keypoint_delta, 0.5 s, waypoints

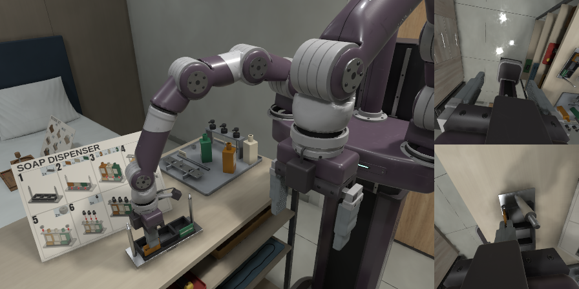R -211 628 637, 0 100 0, -62 0 78, 3. L 123 309 346, 0 100 0, -69 0 73, 94. Base. Camera 692, -2 45 89, 100 4 0

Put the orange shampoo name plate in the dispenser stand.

R501513500497501504502501497 L500500500500500500500500500 B500500500
